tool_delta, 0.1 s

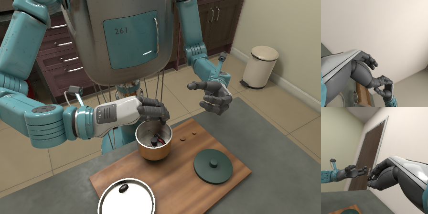R -2 341 318, 74 57 36, 66 -70 -26, 9, tips 16 33 125, 25 57 126, 6 57 126. L 92 327 375, -78 -45 -42, -47 -1 88, 42, tips 15 -19 124, 23 -75 126, 7 -75 126. Base. Camera 633, 0 70 71, 100 0 0

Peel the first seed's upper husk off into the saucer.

R511513508496502484491t500509498i498496499m500495498 L500500500500500500501t500501501i500500500m500500500
